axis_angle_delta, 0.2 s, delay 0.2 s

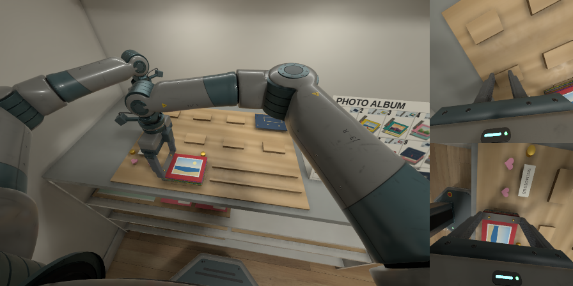R 452 240 57, 0 0 -100, 100 -1 0, 109. L 646 361 62, 0 0 -100, -29 -96 0, 39. Base. Head 9 47. Camera 135 15 529, 67 10 -73, 15 -99 0

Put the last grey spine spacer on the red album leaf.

right position: 0.0 0.0 -0.6; gripper: 10.0
left position: 0.0 0.0 0.0
base: 0.0 0.0 0.0
